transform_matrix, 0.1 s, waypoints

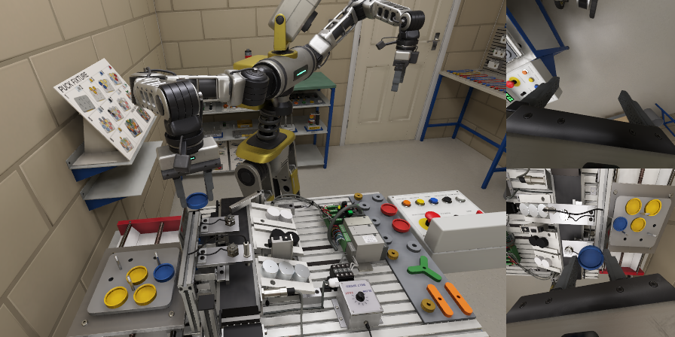R 152 -614 1118, 1 1 -100, -61 -79 -1, 45. L 396 244 1162, 0 0 -100, 0 100 0, 110. Base. Camera 520 -954 1485, -47 71 -53, 85 53 -4
right matrix: 0.794 -0.608 0.005 0.152 -0.608 -0.794 0.006 -0.614 0.001 -0.008 -1.000 1.118; gripper: 0.045
left matrix: -1.000 0.000 0.000 0.396 0.000 1.000 0.000 0.244 0.000 0.000 -1.000 1.162; gripper: 0.110
base: 0.000 0.000 0.000

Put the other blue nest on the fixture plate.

right matrix: 0.878 -0.479 0.002 0.084 -0.479 -0.878 0.001 -0.656 0.001 -0.002 -1.000 1.108; gripper: 0.036
left matrix: -1.000 0.000 0.000 0.397 0.000 1.000 0.000 0.244 0.000 0.000 -1.000 1.162
base: 0.000 0.000 0.001
